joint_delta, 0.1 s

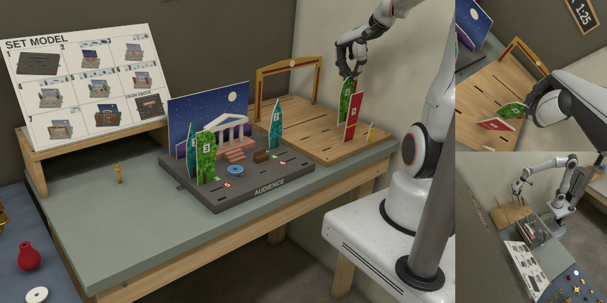R joints 33 -5 116 15 41 -71, 541 -238 1039, 4 -22 -98, 99 11 1, 0, tips 21 54 176, 33 76 177, 8 74 178, -14 59 81, -31 59 73. Torso joints 456. Base. Camera -344 761 1436, 76 -44 -48, -50 -86 1

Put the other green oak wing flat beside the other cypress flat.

R427442557447471616500t502514495i499494498m499492496r500502498l500500499 B500500500
